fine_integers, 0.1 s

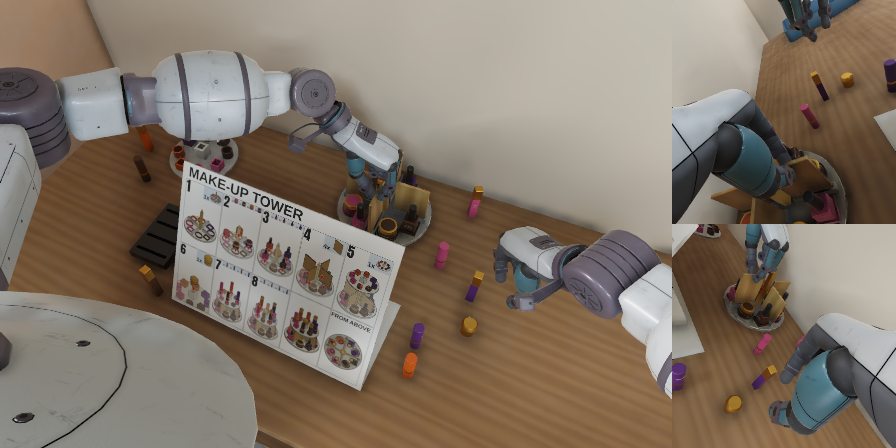R 636 -245 168, -1 1 -100, 82 57 0, 14, tips 22 34 153, 23 82 155, 9 54 93. L 773 43 130, 0 -10 -100, -18 98 -10, 0, tips 21 -49 152, 25 -69 154, 9 -55 79. Base. Camera 134 -163 923, 54 25 -80, 40 -91 -1
63628,-24456,16814,-14576,-27732,-32,1373,2175,3419,15298,2317,8220,15488,882,5444,9291,77335,4328,13002,2806,-31210,1557,0,2150,-4856,15246,2459,-6919,15408,902,-5549,7863,0,0,0

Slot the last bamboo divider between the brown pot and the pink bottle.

63626,-24460,16788,-14576,-27733,-32,1318,2169,3440,15295,2313,8206,15489,880,5400,9261,77335,4328,12302,2812,-31207,1555,59,2257,-6089,14813,2667,-5672,14963,903,-5466,7908,-2,2,0
